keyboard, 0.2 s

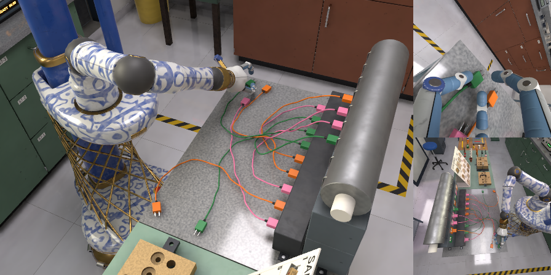R 92 917 1136, 49 57 66, 87 -40 -30, 35, tips 0 -26 147, 22 13 147, -22 12 147. Base. Camera 1754, -4 73 68, 100 6 0

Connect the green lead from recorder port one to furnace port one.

> d6 f10 w6 x1
